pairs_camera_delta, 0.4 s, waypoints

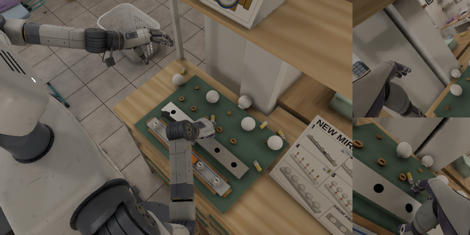R 101 73 1096, 12 52 85, 73 -62 28, 74, tips 15 2 124, 24 91 125, 6 92 125, -10 40 66, -22 39 59. L -67 -236 995, 58 30 76, -77 51 39, 96, tips 15 12 123, 21 -106 124, 4 -106 125, -13 -107 122, -28 -104 102. Base. Camera 1022, -12 -51 -85

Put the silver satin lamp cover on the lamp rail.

R: position x=+1 y=+4 z=+6 rotation rx=+0.2 ry=-0.1 rz=+0.0 grip=-17 thumb thumb_x=+0 thumb_y=+12 thumb_z=+0 index index_x=-1 index_y=-8 index_z=+0 middle middle_x=+0 middle_y=-10 middle_z=+0 ring ring_x=+0 ring_y=+0 ring_z=+0 little little_x=+1 little_y=+0 little_z=-1 | L: position x=+1 y=+0 z=-1 | base forward=+0 left=-1 turn_left=+0.0
